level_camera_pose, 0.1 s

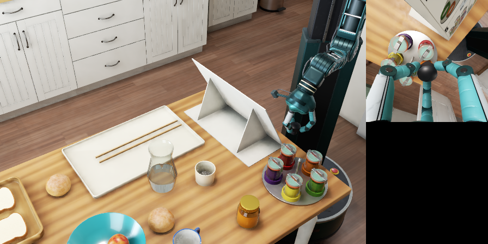R 401 957 1097, 0 100 1, 80 -1 60, 33, tips 0 -24 151, 22 13 151, -21 12 151. Base. Camera 1155, 0 65 76, 100 0 0
R600739524500600501580499560033t500500500i500500500m500500500 B500500500

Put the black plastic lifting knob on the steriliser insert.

R603744513500600500571500570018t500527486i466481477m535482476
